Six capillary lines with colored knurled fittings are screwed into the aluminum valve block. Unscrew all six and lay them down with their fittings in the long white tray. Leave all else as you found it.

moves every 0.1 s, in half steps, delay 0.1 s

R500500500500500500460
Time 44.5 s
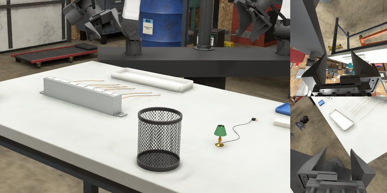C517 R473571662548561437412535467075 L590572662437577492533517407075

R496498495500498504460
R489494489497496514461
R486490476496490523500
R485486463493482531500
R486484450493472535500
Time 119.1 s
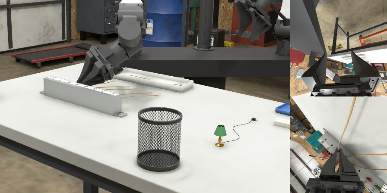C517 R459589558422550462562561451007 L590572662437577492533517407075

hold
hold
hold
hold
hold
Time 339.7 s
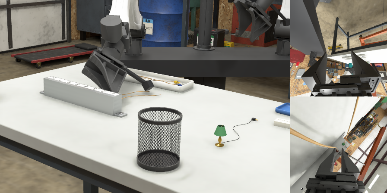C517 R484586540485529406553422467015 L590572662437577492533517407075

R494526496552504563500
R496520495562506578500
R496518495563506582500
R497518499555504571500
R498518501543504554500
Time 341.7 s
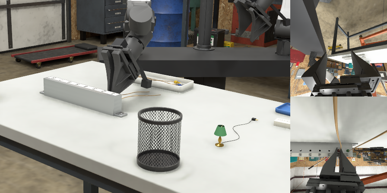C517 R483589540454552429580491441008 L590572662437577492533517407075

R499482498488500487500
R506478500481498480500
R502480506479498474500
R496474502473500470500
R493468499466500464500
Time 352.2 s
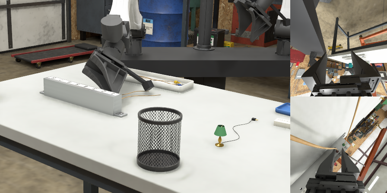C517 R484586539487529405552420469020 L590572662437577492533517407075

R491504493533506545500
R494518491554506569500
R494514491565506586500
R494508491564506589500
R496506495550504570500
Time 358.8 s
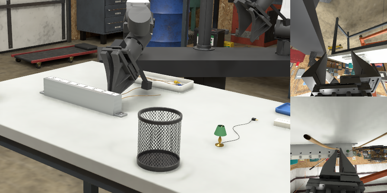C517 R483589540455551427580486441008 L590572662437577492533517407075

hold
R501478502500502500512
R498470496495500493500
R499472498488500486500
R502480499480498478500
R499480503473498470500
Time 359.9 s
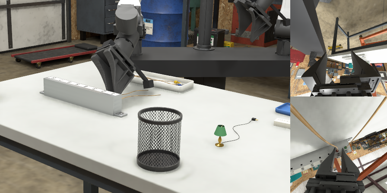C517 R484587540474543413569445452020 L590572662437577492533517407075

R498512505462496449500
R498502501469498461500
R498506501482500477500
R498520505495500487480
R497532508502500495500
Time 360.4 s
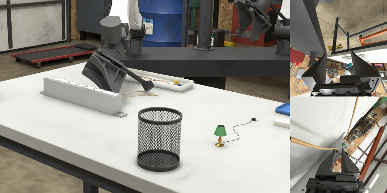C517 R484586540487527405549418470020 L590572662437577492533517407075

hold
hold
hold
hold
R501498497519502525500
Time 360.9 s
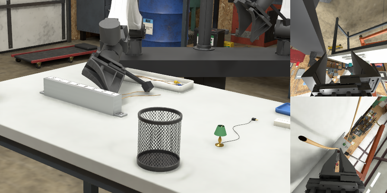C517 R484588540487527405548418470008 L590572662437577492533517407075

R501482493537504554500
R497496497562508583500
R497512503573508596500
R500510504568506589500
R500504506555506573500
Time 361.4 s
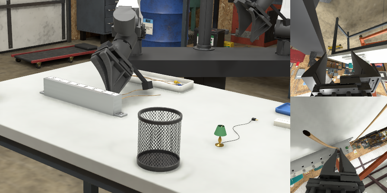C517 R484589540464549421577467445008 L590572662437577492533517407075

R503494507533504545500
R505484507513502523500
R503484503
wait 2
R506478498497500499500
R506470500498498496500
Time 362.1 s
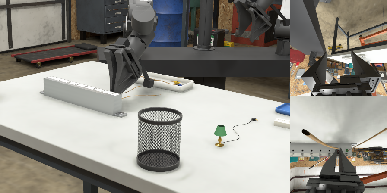C517 R485588541454552428580490441008 L590572662437577492533517407075

R503462503502494495500
R500456504504490494500
R497444503505484496500
R489438505506478498500
R485444510506470500500
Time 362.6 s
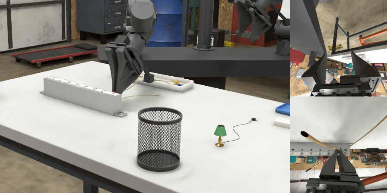C517 R485586543460557429583491446008 L590572662437577492533517407075

R484456519509464501500
R485462526512458502500
R485466532512452504500
R486470534513446506500
R485474538511442506500
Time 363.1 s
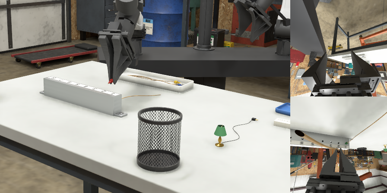C517 R482578546481562424596495472008 L590572662437577492533517407075

R487478542512440508500
R489480548510440509500
R495474545509440511500
R501470545507438512500
R514484550509438511500
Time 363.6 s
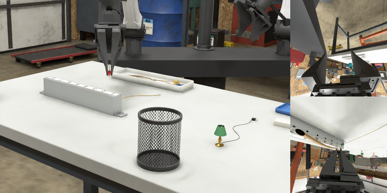C517 R480576554510568428599502515008 L590572662437577492533517407075

R528496558508438510500
R548496560508436510500
R567494565506438510500
R589498570506440510500
R613506577507442508500
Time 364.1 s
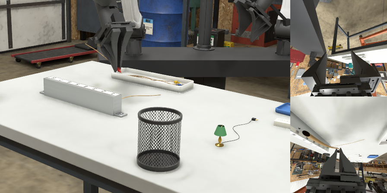C517 R489577565533575443582506557008 L590572662437577492533517407075

R623506575505450507500
R619502570502460504500
R604496564501470502500
R589494555499480503500
R579494546498486501500
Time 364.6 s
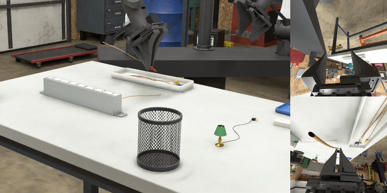C517 R512579580545579459561506579008 L590572662437577492533517407075

R569498541498490501500
R556498538
R545498531497496499500
R534496525
R522496517
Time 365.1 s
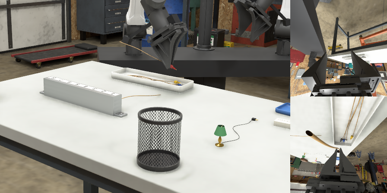C517 R524580588548579462556506583008 L590572662437577492533517407075

R513494510497500499500
hold
hold
R499494503496502495500
R495498504493502492500
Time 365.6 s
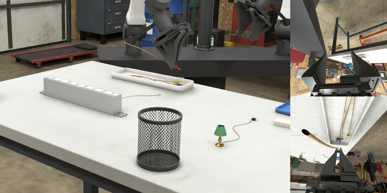C517 R526581589548579462556506582008 L590572662437577492533517407075

R497506508490504487500
R493512509489504483500
R491518510486506482500
R493522509486506482500
R497522508490504485500
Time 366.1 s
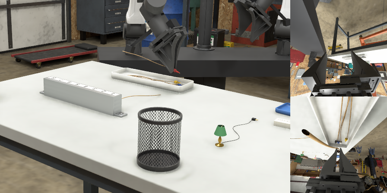C517 R525585591555571455559505581008 L590572662437577492533517407075

R499522507493502488500
R497528508497502493500
R497536508500502496500
R496530506
R499524503503500497500
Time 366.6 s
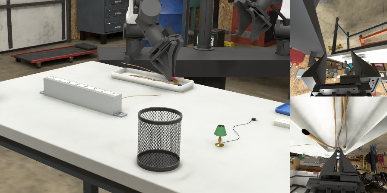C517 R524591593557567453560505580008 L590572662437577492533517407075

hold
R500520504
hold
hold
hold
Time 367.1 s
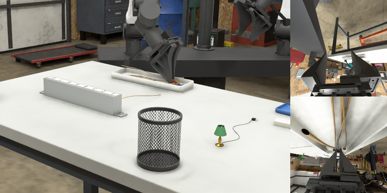C517 R524592593558567454560504580008 L590572662437577492533517407075

hold
hold
hold
hold
hold
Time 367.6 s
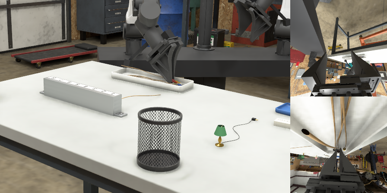C517 R524592593558567454560504580008 L590572662437577492533517407075

hold
hold
R499510503502502499510
R499510503502502499507
hold
R496510502
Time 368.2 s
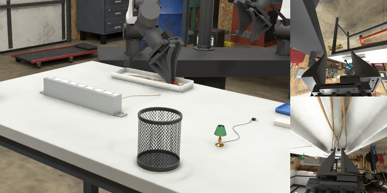C517 R525593593558567454560504580015 L590572662437577492533517407075

R498504501
R498478496499500498500
R499450492497500497500
R494420490497502497500
R486396482493506494500
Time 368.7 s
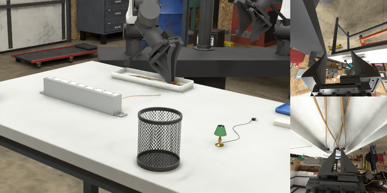C517 R524590593558568455560503580015 L590572662437577492533517407075

R475380465492516486500
R463382452493528477507
R457406446496540469500
R454438450498546464500
R454458450497550460500
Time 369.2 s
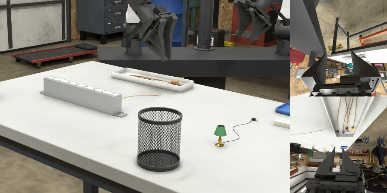C517 R518572585557560443573496569022 L590572662437577492533517407075

R453468448494554459500
R454492452499554460500
R456510451503554460500
R456514451503552460500
R454518450501552461500
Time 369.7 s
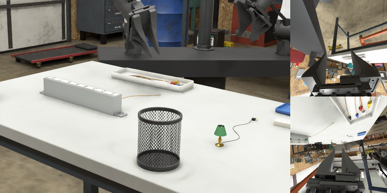C517 R509568575546544423589472537022 L590572662437577492533517407075

R450522451501552461500
R449524447501554459500
R449514443499554460500
R449506439494552459500
R447510437495552461500
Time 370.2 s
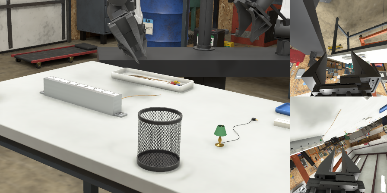C517 R500569563525532409585447505022 L590572662437577492533517407075

R446518436495550461500
R448520435497546465500
R455520436495542467500
R460522439494536470500
R465528441496534474500
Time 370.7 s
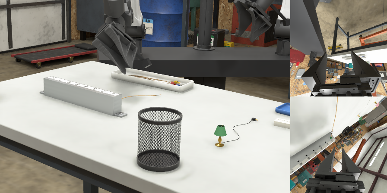C517 R490573551501527404565427480022 L590572662437577492533517407075

R476534445497528477500
R481534447497524482500
R490534454497518486500
R500532463498510490500
R506528472
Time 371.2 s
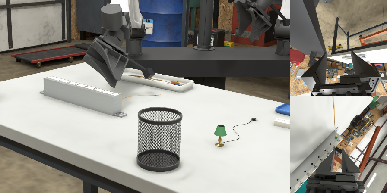C517 R485580542487526404550418471022 L590572662437577492533517407075

R506520478498502496500
hold
hold
hold
R504506490
R507510486
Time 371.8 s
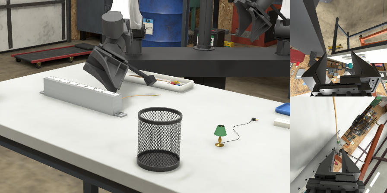C517 R486583539487527405548418470022 L590572662437577492533517407075

R513516480
R517522478
R519530477499500498500
R518534480504500498500
R515528483
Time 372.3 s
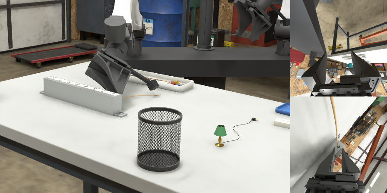C517 R488587536487527405548418470022 L590572662437577492533517407075

R512518487
hold
R507512495502502499478
hold
hold
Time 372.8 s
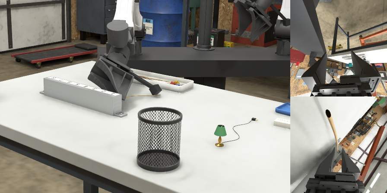C517 R490588534487527405548418470009 L590572662437577492533517407075

hold
hold
hold
R500494496515502520500
R497480493527504541500
R497496497547504563500
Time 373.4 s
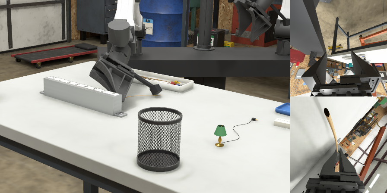C517 R490588534483532407555425464008 L590572662437577492533517407075

R499516503556506574500
R502518504554504569500
R502518506544504556500
R504516505529502536500
R505514507
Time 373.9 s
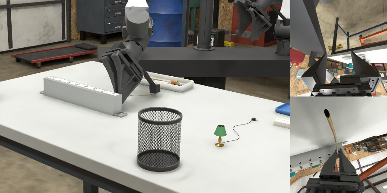C517 R489589534463548421577468444008 L590572662437577492533517407075

hold
hold
hold
hold
hold
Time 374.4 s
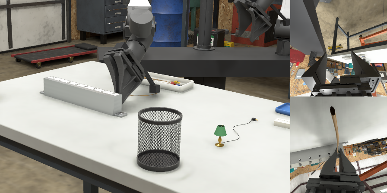C517 R489589534462549421577470444008 L590572662437577492533517407075

R504496505501500497512
R502480504493498488500
R502476504487498479500
R505474507481496473500
R497470503472498468500
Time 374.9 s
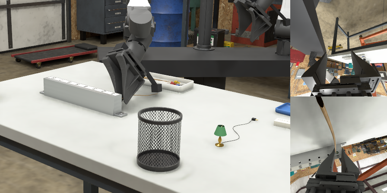C517 R490589535468549419575461447020 L590572662437577492533517407075

R492466501463500461500
R491466499457500453500
R495472498452498446500
R496498502459496447500
R500516504471496460500
